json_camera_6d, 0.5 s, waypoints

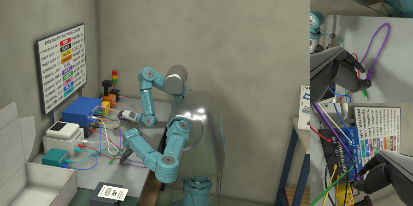R -215 92 1988, -56 16 81, -73 -56 -39, 5, tips 15 33 124, 15 60 126, 7 45 65. L -169 302 1669, -52 78 34, -34 18 -92, 12, tips 15 -28 125, 16 -66 126, 7 -43 75. Base. Camera 974, 4 -92 -40
{"right": {"position": [-0.215, 0.092, 1.988], "rotation": [-0.393, 0.811, -0.434, -0.727, -0.563, -0.394], "gripper": 0.005, "thumb": [0.015, 0.033, 0.124], "index": [0.015, 0.060, 0.126], "middle": [0.007, 0.045, 0.065]}, "left": {"position": [-0.169, 0.302, 1.669], "rotation": [0.785, 0.596, -0.169, -0.335, 0.181, -0.925], "gripper": 0.012, "thumb": [0.015, -0.028, 0.125], "index": [0.016, -0.066, 0.126], "middle": [0.007, -0.043, 0.075]}, "base": [0.000, 0.000, 0.000]}

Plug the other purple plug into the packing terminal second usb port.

{"right": {"position": [-0.215, 0.093, 1.989], "rotation": [-0.393, 0.811, -0.434, -0.727, -0.563, -0.394], "gripper": 0.000, "thumb": [0.016, 0.041, 0.122], "index": [0.016, 0.053, 0.123], "middle": [0.007, 0.045, 0.065]}, "left": {"position": [-0.169, 0.314, 1.675], "rotation": [0.786, 0.594, -0.172, -0.337, 0.179, -0.924], "gripper": 0.012, "thumb": [0.015, -0.027, 0.125], "index": [0.015, -0.066, 0.126], "middle": [0.006, -0.044, 0.074]}, "base": [0.000, 0.000, 0.000]}
